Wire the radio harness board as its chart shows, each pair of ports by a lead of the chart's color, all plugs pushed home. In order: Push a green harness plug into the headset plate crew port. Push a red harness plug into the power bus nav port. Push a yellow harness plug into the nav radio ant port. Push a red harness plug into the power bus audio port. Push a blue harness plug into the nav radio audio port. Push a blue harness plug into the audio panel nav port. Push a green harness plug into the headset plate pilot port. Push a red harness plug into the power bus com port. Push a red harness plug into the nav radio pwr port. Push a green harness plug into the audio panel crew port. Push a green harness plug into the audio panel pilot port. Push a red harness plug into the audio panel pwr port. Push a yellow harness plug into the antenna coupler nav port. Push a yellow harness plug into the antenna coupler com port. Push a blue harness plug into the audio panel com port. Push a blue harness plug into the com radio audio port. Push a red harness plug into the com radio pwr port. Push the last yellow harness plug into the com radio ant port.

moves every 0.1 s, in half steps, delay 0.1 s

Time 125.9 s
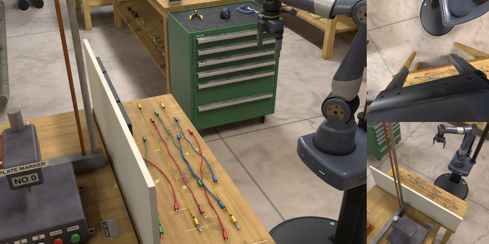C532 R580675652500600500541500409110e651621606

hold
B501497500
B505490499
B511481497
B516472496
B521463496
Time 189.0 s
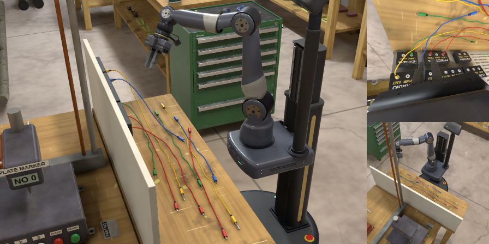C532 R461706686460582459572500430018e562652673

R580562451500470500500
R569562444501468498500
R555556442501464498500
R540548444501462498500
R528540450501462498500
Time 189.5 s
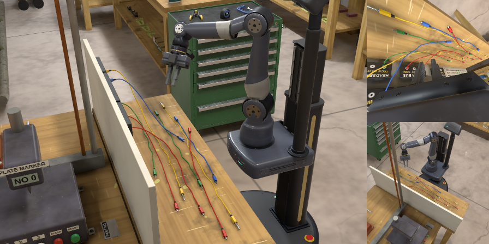C532 R485722672476582448591500458018e572651668

R521532452500462500500
R514528454500462500500
R510526455500462500500
R507524458500462500500
R509524459500462500500
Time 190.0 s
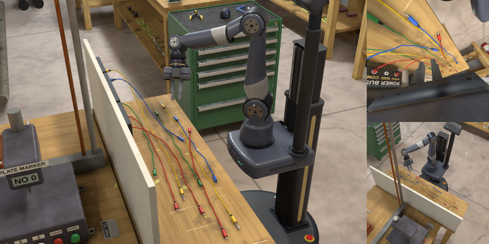C532 R490731659496582443600500494018e567651668

R510526457498462499500
R510526457498462499500
R507524458500464500500
R508524461500464500500
R509526459500462500500
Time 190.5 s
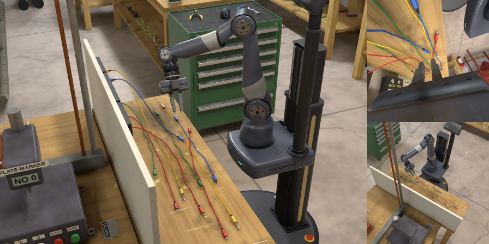C532 R492738647517582445596500530018e557653668

R507528458500462500500
R507530458500464500500
R508532461500468500500
R509530467500474500500
R506522477499482502500
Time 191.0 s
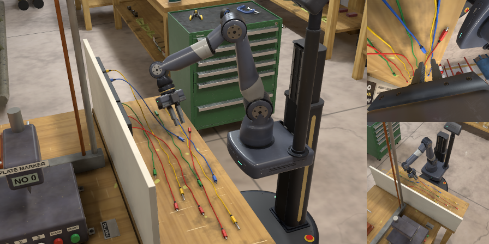C532 R494746637534582454581500558018e547655665

R501512488498490501500
R501504496
R500500500500500500500
hold
hold
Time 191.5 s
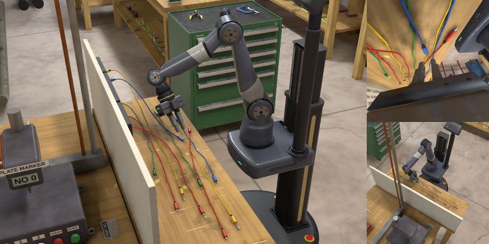C532 R495750632539582458573500568018e543657663

hold
R499514502500502500500
R499530504500504500500
R499540504
R499542504
R499534502
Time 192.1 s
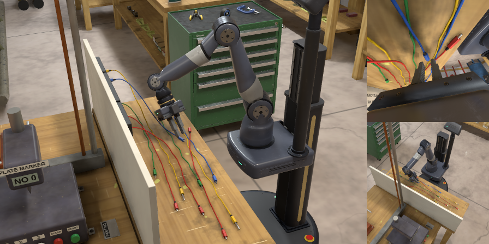C532 R494757632538582457575500567018e540658663

R500522500
R500510500
hold
R501502502500502500496
hold
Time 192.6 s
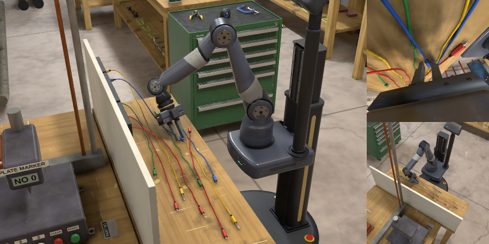C532 R494761632538582457575500567018e537659663

hold
R502502501502500501485
hold
hold
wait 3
R502484501500504500500
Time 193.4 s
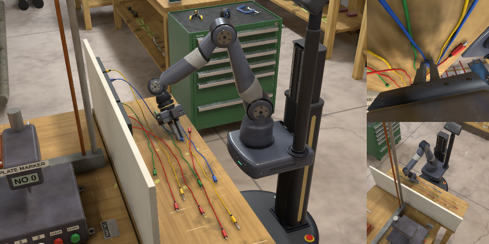C532 R494761633538582457575500566011e538659663

R498464501500508500500
R478444504500518500500
R456434509500526500500
R432434513500528500500
R415442516500532500500
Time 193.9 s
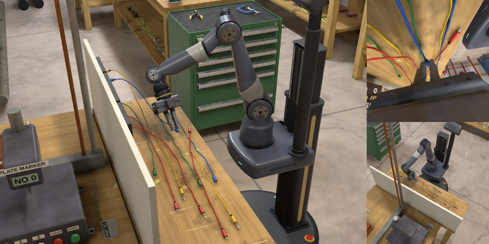C532 R489750633532582452583500556011e542657664

R408448517498534499500
R408448517498534499500
R418450519500534500500
R430452521500536500500
R444454524500536500500
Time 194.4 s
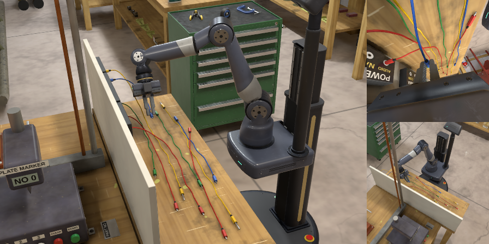C532 R465735638516582445596500527011e536660667

R458458526499536502500
R472460526499536502500
R484464529500538500500
R496468530500538500500
R506470531500536500500
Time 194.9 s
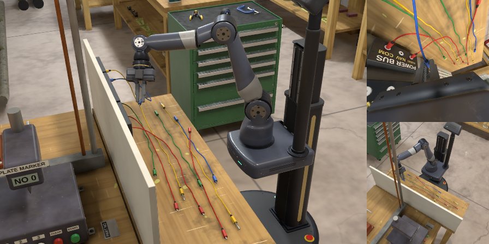C532 R454724645496582443600500492011e539658670

R509472529500534500500
R508472531502536501500
R508472533502536501500
R510472534500536500500
R508472531500536500500
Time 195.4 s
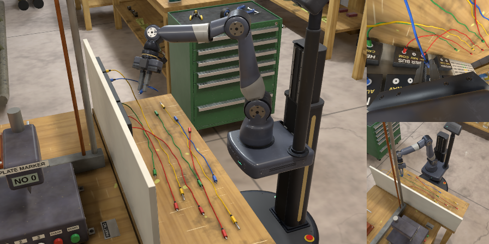C532 R456715655474582449590500456011e552654670

R508472531500536500500
R502476530500536500500
R493480527500536500500
R481488518500536500500
R468496512500536500500
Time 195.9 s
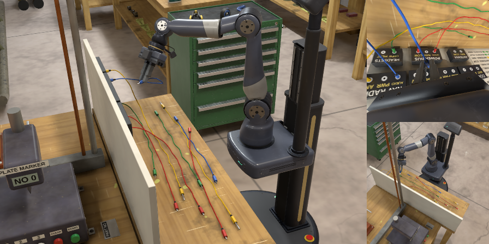C532 R456709662460582459571500430011e562652668

R449504503500536500500
R435510495502534501500
R426516488502532501500
R431518488500528500500
R447516490500520500500
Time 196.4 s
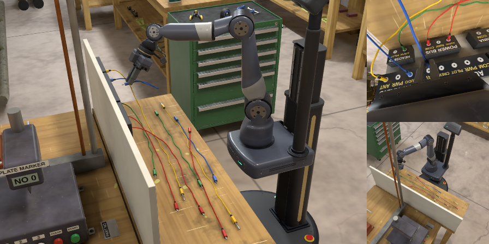C532 R440712662448582476542500409011e556653668

R467510493500512500500
R485504496499506502500
hold
hold
hold
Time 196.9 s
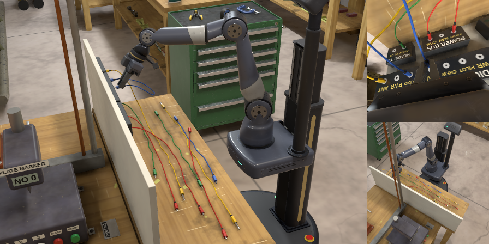C532 R433714660446582480535500406011e549655667

hold
R492498498500502500500
R483498495
R483498493
R485498496
R483498495
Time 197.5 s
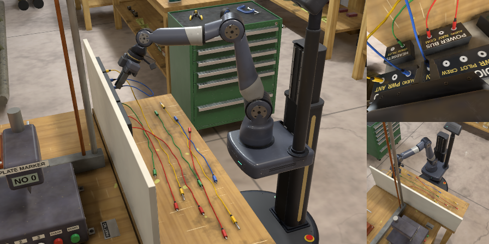C532 R430713659446582481534500406011e546656667

R481498493
R481498493
R481500493
R483500493
hold
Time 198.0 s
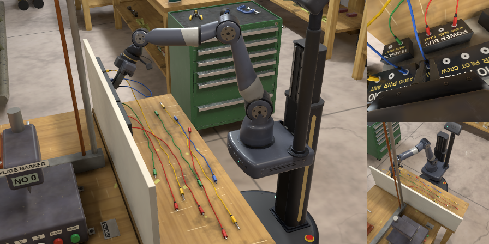C532 R427713658447583481534500406011e542657667

hold
R496500499
R504500501
R506498502
hold
hold
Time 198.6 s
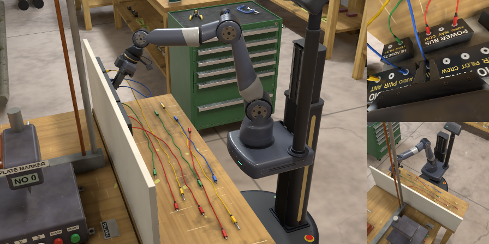C532 R427713658446582481534500406011e543657667

R504498501500500500515
R504498501500500500507
hold
hold
R511496505
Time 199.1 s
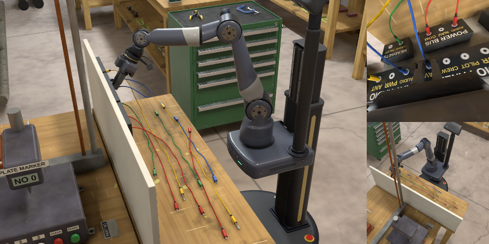C532 R427713658446582481534500406018e543657667

R527488509498504499500
R547478517500510500500
R569472527500516500500
R588470534500522500500
R595476538501526498500
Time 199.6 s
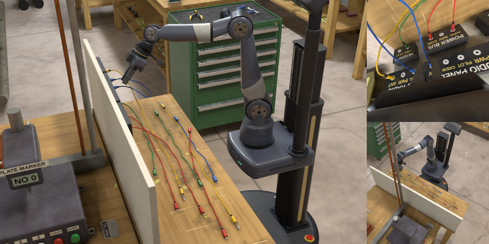C532 R439709663444582486525500403018e554653667

R599484539501528498500
R603488542501530498500
R595500540501534498500
R583520539501536498500
R568540539501538498500
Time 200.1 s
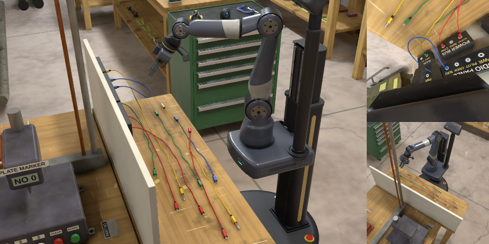C532 R464705672442582500499500400018e582651665

R550556536500538500500
R535566530500538500500
R528570528501538498500
R520568526501538498500
R515564523501538498500
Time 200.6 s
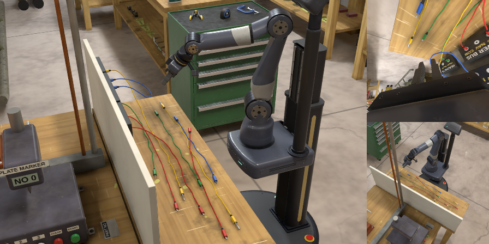C532 R478722682447582522461500408018e591652665

R505560518500538500500
R496554514500538500500
R485544510500538500500
R476538506500540500500
R467534499500538500500
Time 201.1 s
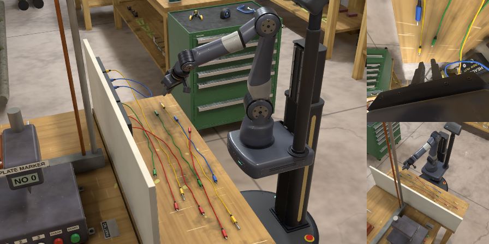C532 R477736686457582538434500425018e579651666

R462534496500538500500
R464536496500536500500
R469538498500532500500
R478534498500526500500
R485526500500518500500
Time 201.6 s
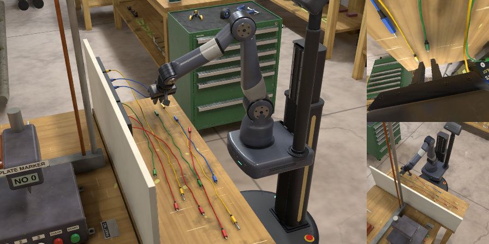C532 R468746685473582550412500452018e555653663

R492516500500510500500
hold
hold
hold
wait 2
R502514501500504500500
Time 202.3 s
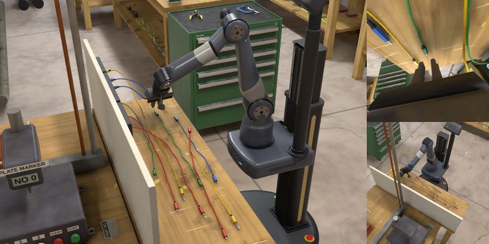C532 R466750685478582553408500460018e549655662

R502530501500506500500
R502540499500504500500
R502542499499504502500
R502534501
R502520501
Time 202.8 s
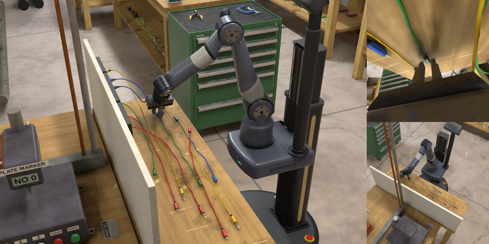C532 R466760685479582553407500464018e543657662

R502510501
hold
hold
R502504501500500500496
hold
R500504500498500499483
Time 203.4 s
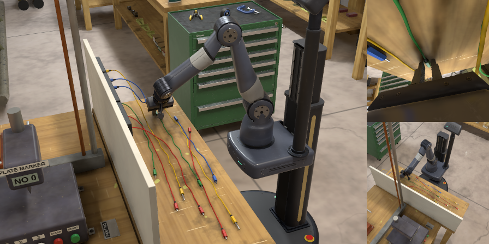C532 R466761685479582554407500464017e542657661

R498504499
hold
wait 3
R498486499500496500500
R499464502500490500500
R508442510500480500500
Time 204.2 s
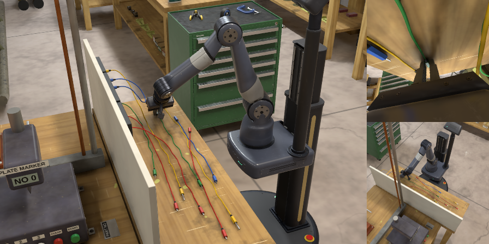C532 R466760685479582554407500463011e543657661

R515432521500472500500
R519434528500468500500
R516440531500466500500
R511440534500464500500
R505436535500462500500
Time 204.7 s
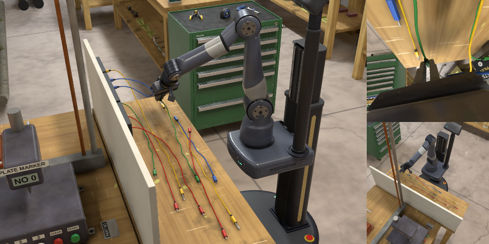C532 R469745689467582547418500443011e562652665

R497432532500462500500
R492430531500464500500
R484436529500464500500
R479446525502462501500
R472468519502462501500
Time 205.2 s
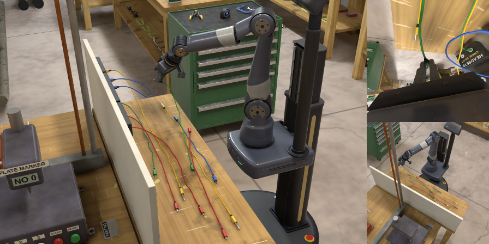C532 R468725699452582531445499416011e576651666

R465488513500462500500
R459512507500462500500
R454532500500462500500
R449546497502462501500
R444552493502462501500
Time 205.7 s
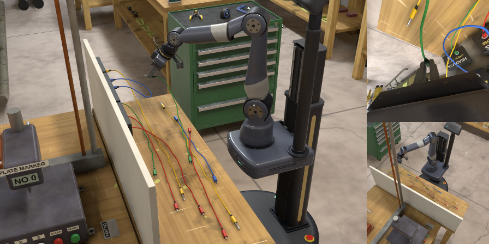C532 R458724702444582512478500402011e568651668

R437554489500462500500
R428552485500462500500
R416548481499462502500
R411542478499466502500
R413536477500470500500
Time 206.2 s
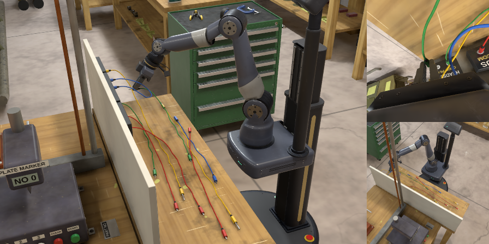C532 R439739699443582492514500401011e546657677

R423528477500474500500
R445518483499482502500
R466508489499490502500
R485502494
hold
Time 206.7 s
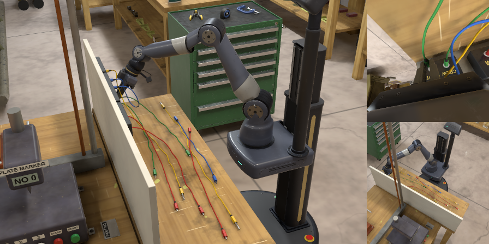C532 R421746694446582481534500406011e528666681

hold
hold
hold
hold
R492498498501498498500
R485500494
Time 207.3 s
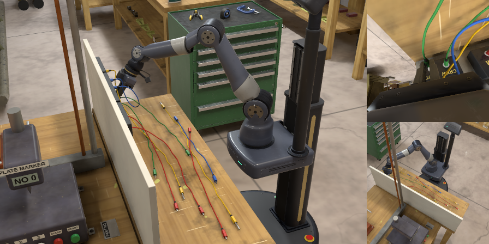C532 R420746694446582481534500406011e527666681

R483500493
R485498494
R483498493
R481498493
R479498492
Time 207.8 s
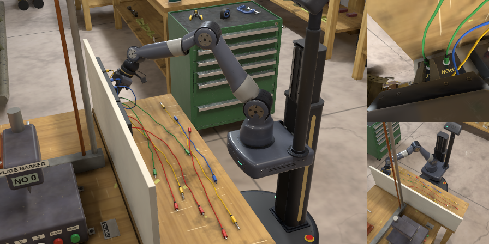C532 R416746692447582480535500406011e524669681

R481498493
R483500493
hold
hold
hold
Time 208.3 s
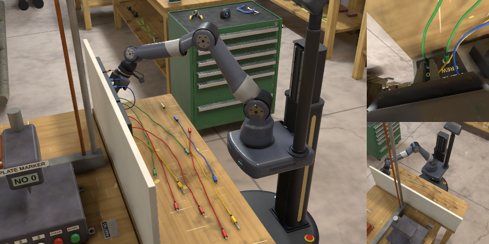C532 R414746692448583480535500406011e522670681

R498500499
R504500501
hold
R504498501
hold
hold
